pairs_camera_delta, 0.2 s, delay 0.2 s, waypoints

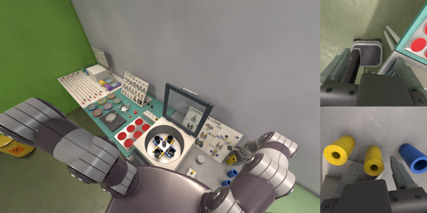R 560 401 810, -1 68 73, -21 71 -67, 67. L -425 305 623, -1 68 73, 43 -66 62, 94. Base. Camera 1731, 0 -68 -73

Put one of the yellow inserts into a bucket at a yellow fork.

R: position x=+0 y=+0 z=+0 rotation rx=-0.4 ry=+0.1 rz=-0.1 grip=-32 | L: position x=+0 y=+0 z=+0 | base forward=+0 left=+0 turn_left=+0.0
